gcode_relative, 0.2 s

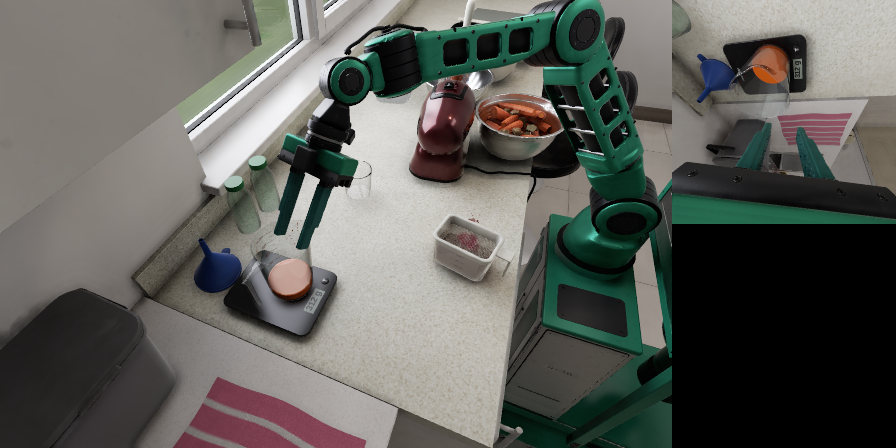R 863 417 1126, 16 60 -79, -97 26 -1, 45. Camera 585 756 1603, 33 -60 -73, -91 -41 -7

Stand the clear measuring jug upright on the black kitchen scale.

M2
